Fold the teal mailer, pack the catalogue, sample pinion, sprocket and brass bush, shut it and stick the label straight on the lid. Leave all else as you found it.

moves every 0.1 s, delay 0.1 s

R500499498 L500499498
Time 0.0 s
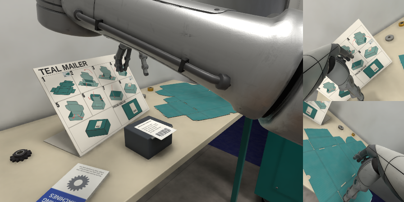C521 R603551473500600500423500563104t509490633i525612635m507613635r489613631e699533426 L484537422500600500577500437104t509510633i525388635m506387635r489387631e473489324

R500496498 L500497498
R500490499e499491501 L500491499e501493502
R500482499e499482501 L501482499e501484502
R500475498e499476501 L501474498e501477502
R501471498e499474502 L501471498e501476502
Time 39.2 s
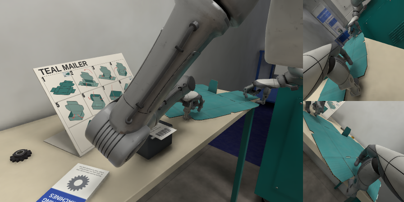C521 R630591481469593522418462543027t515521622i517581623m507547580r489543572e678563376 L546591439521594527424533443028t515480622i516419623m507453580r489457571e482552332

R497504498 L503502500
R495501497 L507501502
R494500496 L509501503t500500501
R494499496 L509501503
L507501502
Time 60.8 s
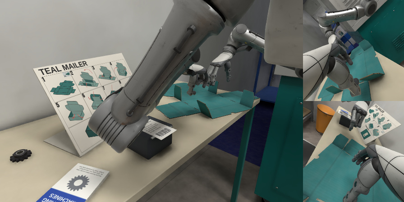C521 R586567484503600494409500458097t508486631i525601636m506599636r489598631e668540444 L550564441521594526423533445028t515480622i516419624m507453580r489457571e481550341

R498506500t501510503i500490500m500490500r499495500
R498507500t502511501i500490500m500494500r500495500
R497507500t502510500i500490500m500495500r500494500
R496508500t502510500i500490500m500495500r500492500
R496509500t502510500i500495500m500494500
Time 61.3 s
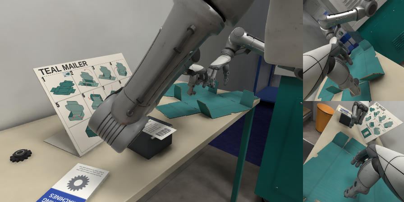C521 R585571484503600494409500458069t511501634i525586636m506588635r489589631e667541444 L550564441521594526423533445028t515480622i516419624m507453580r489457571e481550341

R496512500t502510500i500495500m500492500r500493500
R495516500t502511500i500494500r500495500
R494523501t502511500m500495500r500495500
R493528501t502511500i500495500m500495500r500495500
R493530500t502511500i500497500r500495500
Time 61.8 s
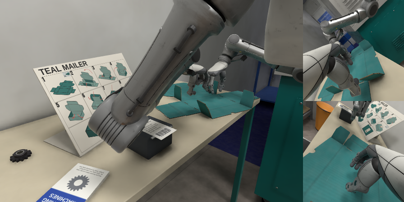C521 R582580485503600493409500458044t513517634i525577636m506578635r488579631e664543443 L550564441521594527423533445028t515480622i516419624m507453580r489457571e481550341

R493528500t500505500i500495499m500498500e488508494
R496521500t501513498i499491498m500495499
R499513499t500500501i500501500m500499500
R501506499t500501501i500503501
Rt500503500i500501500m500499501
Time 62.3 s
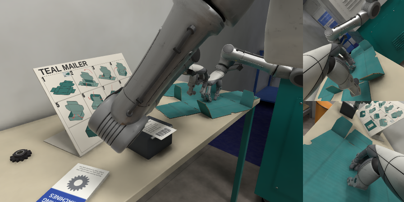C521 R580590485502600494409499458026t515530633i524571635m506573634r489575631e660546440 L550564441521594527423533445028t515480622i516419624m507453580r489457571e481550341

Rt500505499i500496499
Rt500503499i500497499
Rt500501499i500500501
Rt499499500i500502501m500500501
Rt499498501i500503501 L502501500
Rt499498501 L506514501500499500500
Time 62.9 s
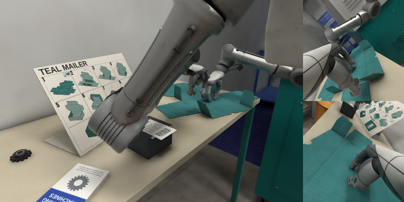C521 R580590485502600494409499458025t515531633i525570635m506573634r489575631e660546440 L550564441521594527423533445028t515480622i516419624m507453580r489457571e481550341

Rt499497501m500501501 L511528501
L515535501500498500500
L517533502t500498500i500502500
L522520506t500497500i500503499
Rt499496501 L528505511t500492499i501508498m500500497r500500498
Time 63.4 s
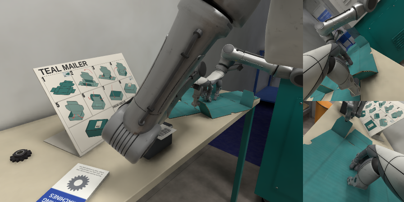C521 R580590486502600494409500458025t515531633i524571635m506573634r489575631e660546440 L556578442521594527425533443027t515479622i517420624m507453580r489457571e489555339

L531498513t500498500i500502500m499500500r500500501
L530501512t501496500i501504501m500500501r500500501
L527509511t500500501i500500501m500500501r500500501e527509511
L523516509t500496500i501504499m501500499r500500498e525509507
L517524506500499500500t500496499m500500497r500500497e519507502
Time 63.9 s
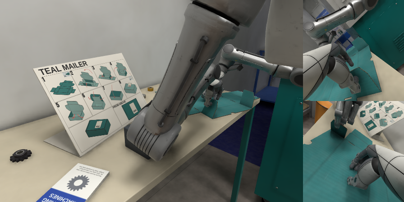C521 R580590486502600494409500458025t515531633i524571635m506573634r489575631e660546440 L571581448521594527424533443020t516475622i518425624m507453580r489457571e501559346

L510528504t500495499i500505499m500500497r500500497e512505499
Ri500502500 L505519502t500495499i500505499m500500497r500499498
L502507500t500495500i500505499m500500497r500499498
Lt500501501i500498501m500500502r500500503
Lt499503502
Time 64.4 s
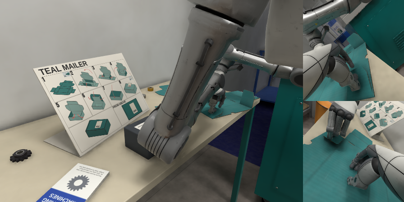C521 R580590486502600494409500458026t515531633i524573635m506574634r489575631e660546440 L575590450521594527425533443009t517468621i518432622m507453575r489456567e507562347

L499497500t499505501m500500502
L497483499t499507501i499496501m500500503
L493469498t499505500i499498500m500500502
L486468495t499507500i499496500
L479477491t500502500i500498500
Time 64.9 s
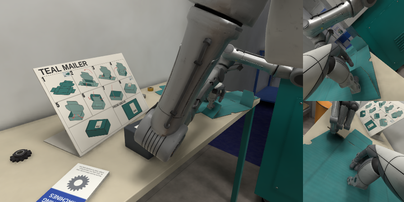C521 R580590486502600494409500458026t515531633i524573635m506574634r489575631e660546440 L573581449521594527425533443019t515475623i517426624m507453580r489456571e505561347

L473489489t500503500i500496500
L470496493t500502500i500495500
L468500512i499496500
L467501531e479484523
L462502536500501500500e478481526
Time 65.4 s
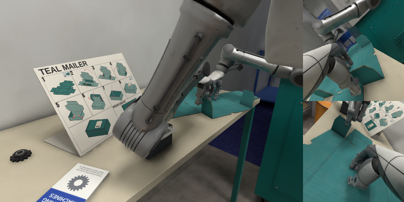C521 R580590486502600494409500458026t515531633i524573635m506573634r489575631e660546440 L558577450521594527425533443026t515479622i517420624m507453580r489456571e493556345

L456503528
L449504512500501500500
L445505500500501500500
L445506494500502500500
L448508493
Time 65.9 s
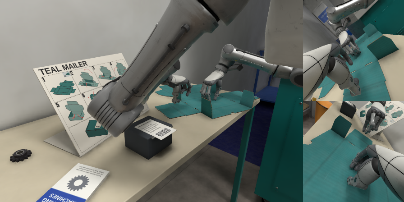C521 R580590486503600494409500458026t515531633i524573635m506573634r489575631e660546440 L533580458521594526424533444027t515479622i517420624m507453580r489456571e479546350

L454516490500501501500
L463521488
L479516491
hold
hold
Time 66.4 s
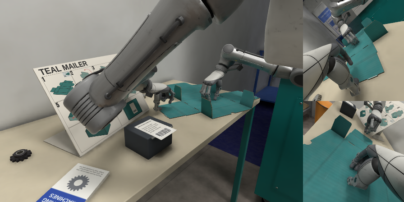C521 R579590485503600494409500458026t515531633i524573635m506573634r489575631e660546440 L515587454521594526423533446027t515479622i517420624m507453580r489456571e469539344

hold
hold
hold
L501500501
hold
hold
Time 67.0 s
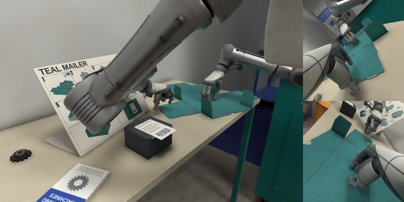C521 R580590485503600494409500458026t515531633i524573635m506573634r489575631e660546440 L515587454521594526423532445027t515479622i517420624m507453580r489456571e469539344

hold
L501505499
L500511498
L500512498
L501508500
L505504502
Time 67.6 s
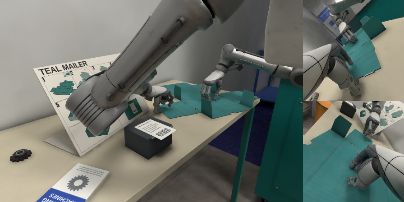C521 R580590485503600494409500458026t515531633i524573635m506573634r489575631e660546440 L515591454521594526423532445027t515479622i517420624m507453580r489456571e470540344

L508502503
L510501503
L510501503
L508501503
hold
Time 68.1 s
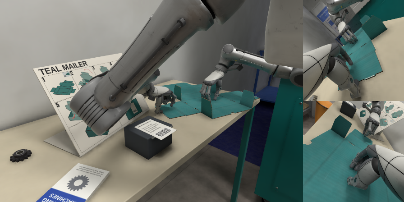C521 R579590485503600494409500458026t515530633i524573635m506573634r489575631e660546440 L517591455520594526423532445031t514484622i517420624m507453580r489456571e472541345

L504501501t501494500
Lt501492500
L504500500t501491500
L504499500500500500500t502491500
L504497501496500505500t502490500
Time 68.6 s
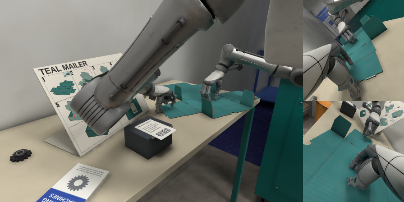C521 R580590486503600494409500458027t515529634i524573635m506572634r489575631e660546440 L518591455520594526422532445031t514483622i517420624m507453580r489456571e472541346

L505493502491499511500
L507490504489498514500t502490499
L509489504489498515500
L510490505489498515500t502491498
L510490505489498516500
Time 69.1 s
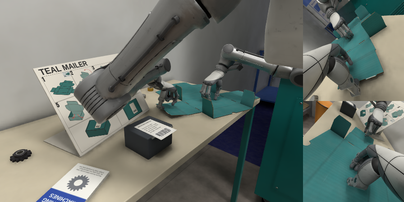C521 R580590486503600494409501458028t515529634i524573635m506572634r489575631e660546441 L519588456500599510420506441025t515478623i517420624m507453580r489456571e471538353

L509491505488498516500t500502500
L509492504488499516500t499506501
L509493504488499516500
L510493505489498515500t499504500
L510494505489498515500
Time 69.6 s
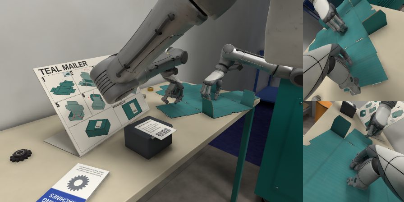C521 R580590486503600494409500458028t515529634i524573635m506573634r489575631e660546440 L522584457473596490424472441026t515478622i517420624m507453580r489456571e475533371

L510495505488499516500
L511496505488499516500
L511496505489498515500
L510496504491498513500
L507493503494499509500
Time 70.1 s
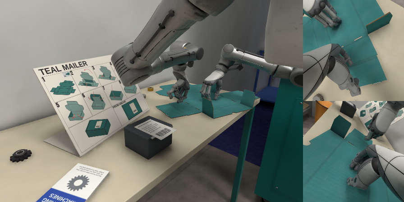C521 R580590486503600494409500458028t515529634i524573635m506573634r489575631e660546440 L526582459450581470438442447027t515480622i517420624m507453580r489456571e485527389

L501487500500501500500
L495480497507502490500
L490479494511502485500
L487481493512501484500
L486485493511501484500
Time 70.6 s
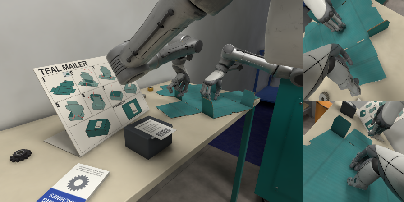C521 R580590486503600494409500458028t515529634i524573635m506573634r489575631e660546440 L526574459457587478432452444027t515480622i517420624m507453580r489456571e482525388

L487488493510501485500
L491493495507501491500
hold
hold
hold
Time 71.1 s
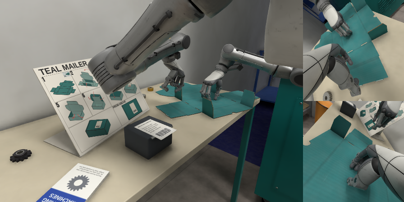C521 R580590486503600494409500458028t515529634i524573635m506573634r489575631e660546440 L522570457471595490425471441027t515480622i517420624m507453580r489456571e473528375

hold
hold
R501505499
hold
L499500499
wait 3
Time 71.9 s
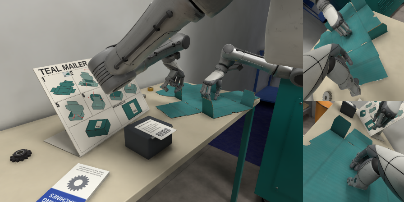C521 R580590486503600494409500458028t515529634i524573635m506573634r489575631e660546441 L522570457471595489425471441027t515480622i517420624m507453580r489456571e473528375

R501506499 L497504498505501493500
L493509495510501487500e494517468
R501507499 L490513493512501484500e494520459
L490514494512502484500
L490514495512502484500
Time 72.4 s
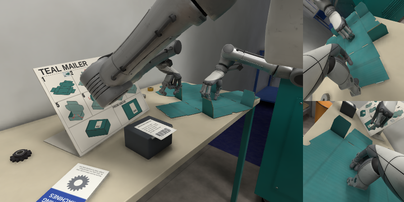C521 R580590486503600494409500458028t515529634i524573635m506573634r489575631e660546441 L520574456488599502421492439027t515480622i517420624m507453580r489456571e471533365

L491515494512501483500
Rt500499500 L491516494512501483500
L491518494512502485500
L493520496510501488500
Rt500501500i500499500m500501501 L496521498506500492500
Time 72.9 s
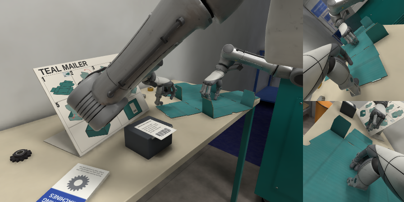C521 R580590486503600494409500458028t515528633i524573635m506572634r489575631e660546441 L516582454516596523421526444027t515480622i517420624m507453580r489456571e470539347

Rt500504500i500498500m500500501 L500520500503500496500
Rt500505500i500497500 L501517500
L501513500
Ri500498500 L501509500
Rt500502500i500501500m500500501 L501505500
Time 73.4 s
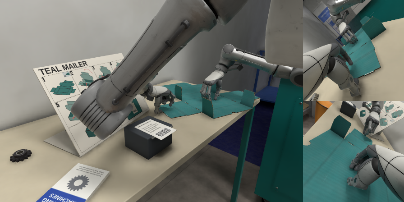C521 R580590486503600494409500458026t515529634i524570635m507573634r489575631e660545441 L516591454521594527423533445027t515480622i517420624m507453580r489456571e473543343

Rt500501500m500501501 L501502500
Rt499500500i500502500
Ri500502500
Rt500499500
Lt500501501
L502501500
R501507499 L505501502
Rt500502500i500499500m500501501 L508501503t500501501
Rt500503500 L510502504
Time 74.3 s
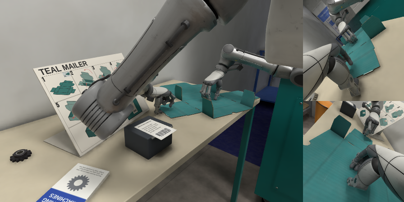C521 R580590486503600494409500458028t515529633i524572635m506572634r489575631e660546441 L516591454521594526423532445027t515479622i517420624m507453580r489456571e473543344

Rt500504500 L510502504
Rt500504500 Lt500499501
Rt500503500 L505502501
Rt500502500 L503501501t501494501
Rt500501500i500501500
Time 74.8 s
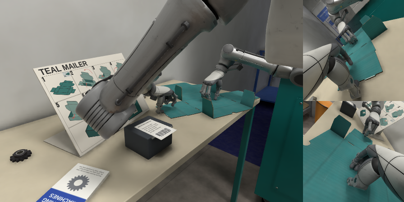C521 R580590486503600494409501458027t515529634i524572635m506572634r489575631e660545441 L519591455520594526423532445032t514484622i517420624m507453580r489456571e474544345

Rt499500500 L503501501t501492501
L503500501
Lt501491500
Lt502490500
Rt500502500 Lt502489499
Rt500502500i500500501 Lt502488499
L504501501499500500500t502488498
Rt500502500 L505498502496500504500t502487498
Ri500501500 L506495503493500509500
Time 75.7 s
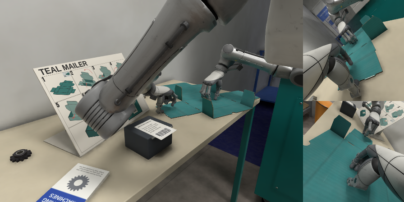C521 R580590486503600494409500458027t515528634i524571635m506572634r489575631e660545441 L518591455520595525423531444030t514482623i517420624m507453580r489456571e474543345

Rt500501500 L507492504491499512500t502487498
Ri500502500m500502501 L508491504491498513500
Rt499500500 L507493503494499508500t502487497
hold
hold
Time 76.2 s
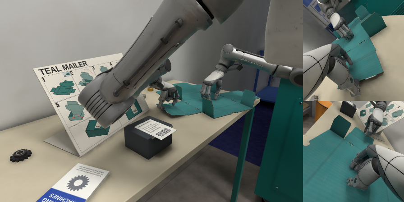C521 R580590486503600494409501458027t515528633i524572635m506572634r489575631e660545441 L519588456503599513420510441028t514481623i517420624m507453580r489456571e474541353

Rt500501500 L504499501500500500500t502487497
Rt500503500i500501500 L505499501499500501500
Rt500503500 L508496503496499506500
Rt500503500 L511492504491498512500
Rt500503500m500501501 L512490506489498516500t501492498
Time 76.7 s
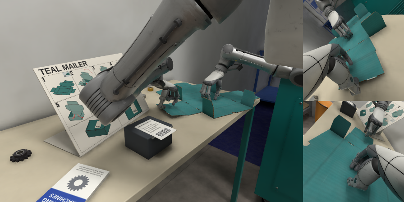C521 R580590486503600495409501458027t515529633i524572635m506572634r489575631e660545441 L520588456498600509420503440020t516472621i517420624m507453580r489456571e474540355

Rt500502500m500501501 L509491505488498516500t499507502
L509493505488498516500t498510502
Rt500501500 L509493505488498516500
L510494505488499516500
L511495505488499516500t500502500
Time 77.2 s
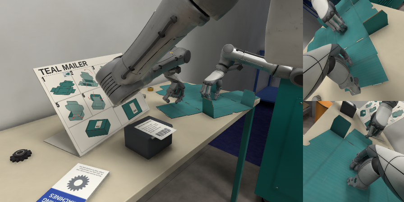C521 R580590486503600494409501458027t515529633i524572635m507572634r489575631e660545441 L524584458470594487426468440025t515478622i517420624m507453580r489456571e478535373

L512496505488498516500
L512496505488498516500
L511496505489499515500
L508495504492499511500
L502488501499500501500
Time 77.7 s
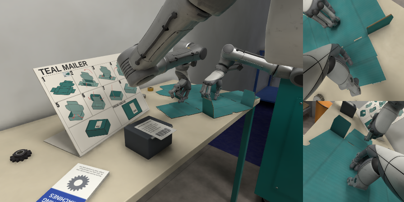C521 R580590486503600494409500458027t515529633i524572635m507572634r489575631e660546441 L528581460447578468440438448027t515479622i517420624m507453580r489456571e489528391

L495480497507501491500
Rt500502500i500499500 L489478494511502485500
Rt500503500 L487480493512502484500
Rt500503500i500499500 L487484493512501484500
Rt500503500 L487487494511501485500
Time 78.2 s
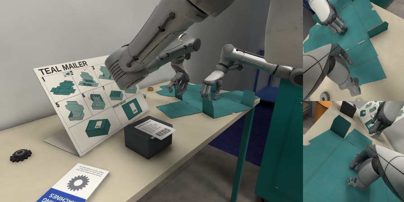C521 R580590486503600494409500458027t515529633i524572635m507572634r489575631e660546441 L526572459461590481430457443027t515479622i517420624m507453580r489456571e482528385

Rt500502500 L491493496507501490500
Rt500501500 L496497498
Ri500501500m500501501
Rt499500500 L500500500
hold
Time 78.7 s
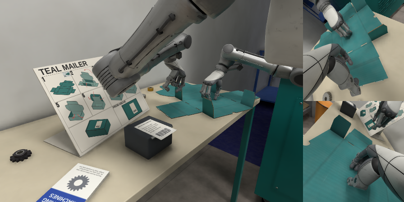C521 R580590486503600494409501458027t515529633i524572635m507572634r489575631e660545441 L523570457471595489425471440027t515479622i517420624m507453580r489456571e476530376

hold
Rt500502500i500500501 L496505498505501493500
R501508499t500503500i500499500 L492510496510501487500
Rt500504500m500500501 L489513493512501484500e493520458
R501509498t500503500m500501501 L489514493512502484500
Rt500502500 L489514494512502484500
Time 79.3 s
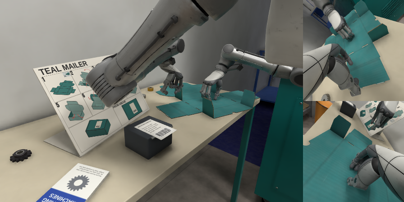C521 R580590486503600494409500458027t515529633i524572635m507572634r489575631e660546441 L521573456485599500422488439027t515479622i517420624m507453580r489456571e473535365

Rt500501500i500501500 L489515494513501484500
L490516494513501483500
L491518494512502484500
L493520496509501488500
Rt500502500 L496521498506500492500
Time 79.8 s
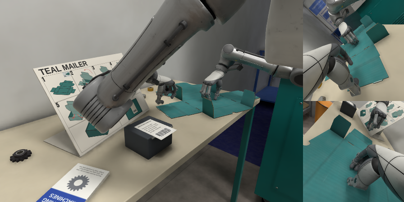C521 R580590486503600495409501458027t515529633i524572634m507572634r489575631e660546441 L517581454514597521421524443027t515479622i517420624m507453580r489456571e472542346

Rt500503500i500500501 L499520499503500496500
Rt500503500i500499500 L501517500
Rt500503500 L501514501
Rt500502500i501500500 L502510501
Rt500501500i500501500 L504505502
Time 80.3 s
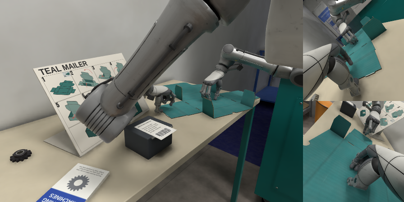C521 R580590486503600495409501458027t515529633i524572635m507572634r489575631e660546441 L516590454521594527423533445027t515479622i517420624m507453580r489456571e475545343

L507502503
L510502504t500500501
R501509499 L510501504
Rt500502500i500500501
Rt500503500m500501501 L505501501
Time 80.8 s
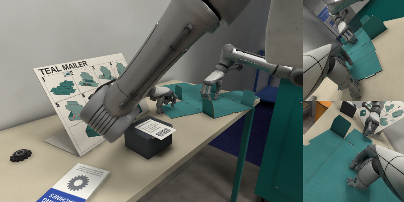C521 R580590486503600495409501458027t515529633i524571634m507572634r489575631e660546441 L519591455520594526423532445030t514482622i517420624m507453580r489456571e476546345

Rt500504500 Lt501495501
Rt500503500i500501500 Lt501494501
Rt500502500 L503501501t501493501
Rt500501500i500502500m500502501 L504500501499500500500t501492500
Rt499500500 L505497502496500504500t501491500
L506493503493500508500t502490499
